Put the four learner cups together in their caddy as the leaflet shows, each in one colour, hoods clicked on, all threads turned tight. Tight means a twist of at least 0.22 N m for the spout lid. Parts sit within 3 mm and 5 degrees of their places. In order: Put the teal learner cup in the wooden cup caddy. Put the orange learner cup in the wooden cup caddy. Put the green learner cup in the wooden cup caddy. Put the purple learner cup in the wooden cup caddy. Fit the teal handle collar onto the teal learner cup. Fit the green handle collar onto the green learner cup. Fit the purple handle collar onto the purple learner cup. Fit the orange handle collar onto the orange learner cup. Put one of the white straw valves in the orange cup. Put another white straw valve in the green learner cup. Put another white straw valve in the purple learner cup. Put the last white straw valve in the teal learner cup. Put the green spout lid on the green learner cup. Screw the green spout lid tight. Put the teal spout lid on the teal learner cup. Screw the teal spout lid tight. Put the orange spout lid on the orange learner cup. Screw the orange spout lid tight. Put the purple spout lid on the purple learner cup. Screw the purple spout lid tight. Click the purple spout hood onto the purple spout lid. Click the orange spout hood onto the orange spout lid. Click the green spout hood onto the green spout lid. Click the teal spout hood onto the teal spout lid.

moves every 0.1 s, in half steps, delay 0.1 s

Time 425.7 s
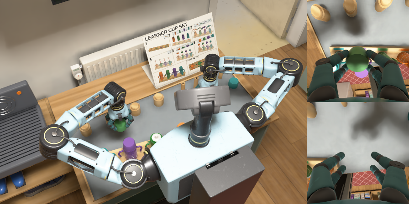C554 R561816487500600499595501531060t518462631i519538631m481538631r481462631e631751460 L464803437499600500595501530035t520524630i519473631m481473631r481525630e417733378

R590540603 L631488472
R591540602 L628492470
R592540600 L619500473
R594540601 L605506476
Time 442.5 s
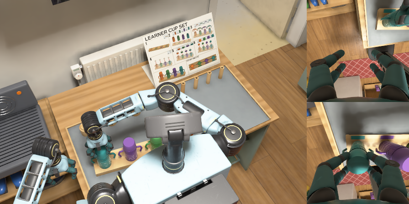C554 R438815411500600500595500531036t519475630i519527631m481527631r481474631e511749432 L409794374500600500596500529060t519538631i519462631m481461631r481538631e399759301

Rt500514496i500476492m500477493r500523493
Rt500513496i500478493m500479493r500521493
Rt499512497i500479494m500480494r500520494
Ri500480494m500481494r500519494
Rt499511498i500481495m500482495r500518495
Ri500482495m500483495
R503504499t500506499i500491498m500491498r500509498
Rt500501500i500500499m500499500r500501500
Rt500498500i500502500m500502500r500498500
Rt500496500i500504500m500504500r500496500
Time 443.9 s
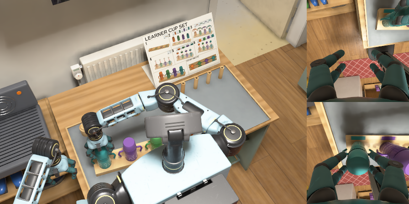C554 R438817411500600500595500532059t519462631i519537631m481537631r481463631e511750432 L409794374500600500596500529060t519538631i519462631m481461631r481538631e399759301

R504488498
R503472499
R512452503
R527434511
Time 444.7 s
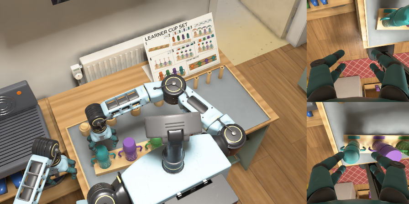C554 R447803415499600500595501532060t519462631i519538631m481538631r481462631e522741442 L409794373500600500596500529060t519538631i519462631m481461631r481538631e399759300

R623478553
R624486552
R625492550
R628494549
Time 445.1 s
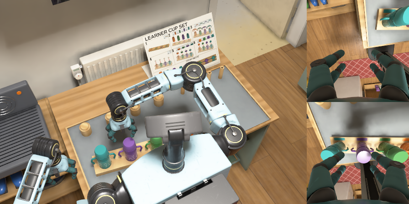C554 R467799424498600500595502532060t519462631i519538631m481538631r481462631e542739452 L409794374500600500596500529060t519538631i519462631m481461631r481538631e399759300

R629494548
R629494548
R629494545
R630494543e631502491
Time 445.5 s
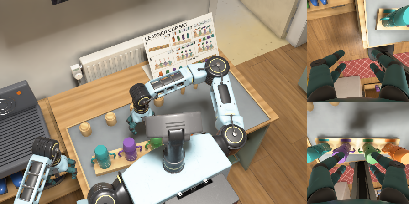C554 R488798433498600500595502532060t519462631i519538631m481538631r481462631e565740456 L409794374500600500596500529060t519538631i519462631m481461631r481538631e399759300

R631494542
R629494541
R630494539
R631494537
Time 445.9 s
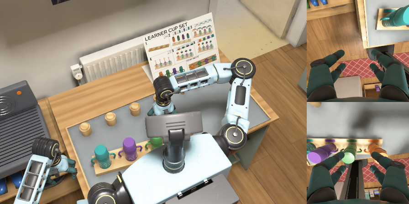C554 R507797439498600500595502532060t519462631i519538631m481538631r481462631e584741453 L409794374500600500596500529060t519538631i519462631m481461631r481538631e399759300

R631494537
R633494536
R629494533
R629494531
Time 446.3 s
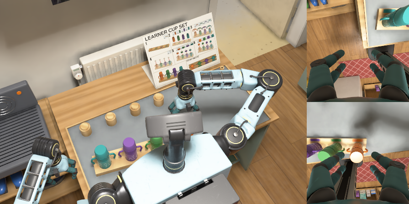C554 R530796446498600500595502532060t519462631i519538631m481538631r481462631e607746442 L409794374500600500596500529060t519538631i519462631m481461631r481538631e399759300

R619494527
R607496523
R586496519
R566498513
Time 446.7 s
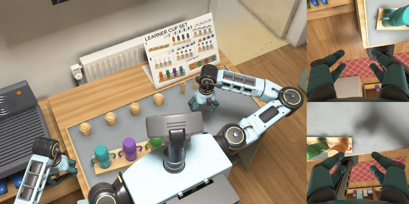C554 R552795451498600500595502532060t519462631i519538631m481538631r481462631e623752422 L409794374500600500596500529060t519538631i519462631m481461631r481538631e399759300

R543498507
hold
R509500501
R503500499
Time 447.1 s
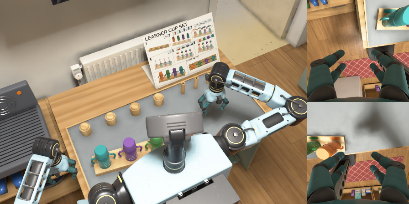C554 R559794453499600500595501532060t519462631i519538631m481538631r481462631e626753418 L409794374500600500596500529060t519538631i519462631m481461631r481538631e399759301

hold
hold
hold
hold
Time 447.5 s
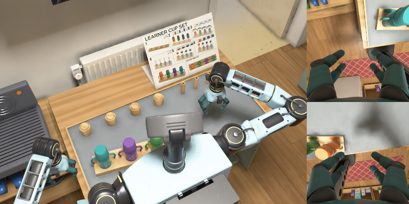C554 R559794453500600500595500532060t519462631i519538631m481538631r481462631e626753418 L409794374500600500596500529060t519538631i519462631m481461631r481538631e399759301

R499498497
hold
hold
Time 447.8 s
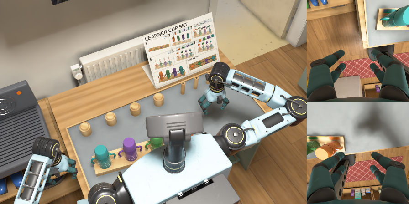C554 R559794453500600500595500532060t519462631i519538631m481538631r481462631e626753418 L409794374500600500596500529060t519538631i519462631m481461631r481538631e399759301

hold
R501500498
done
